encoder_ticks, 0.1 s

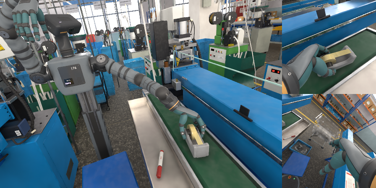R joints 155 4 -98 55 -64 101 -128, 383 20 1425, 0 0 -100, 100 0 0, 96, tips 15 -12 123, 21 106 124, 4 106 125, -13 107 122, -28 104 102. L joints 46 51 -30 60 24 -62 89, 576 519 961, 46 -9 -88, -18 -98 0, 54, tips 15 -11 124, 21 -79 126, 4 -80 125, -13 -79 122, -27 -89 109. Torso joints 789. Camera 1047 258 1420, -90 13 -42, 20 97 -14
3813,2094,938,2679,1323,3201,596,96,15,-12,123,21,106,124,4,106,125,-13,107,122,-28,104,102,2568,2627,1709,2733,2324,1345,3062,54,15,-11,124,21,-79,126,4,-80,125,-13,-79,122,-27,-89,109,789

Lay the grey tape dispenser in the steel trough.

3813,2092,938,2678,1323,3201,596,96,15,-12,123,21,106,124,4,106,125,-13,107,122,-28,104,102,2568,2628,1710,2731,2325,1346,3062,37,19,-57,110,20,-58,121,4,-69,122,-13,-73,121,-27,-88,109,789
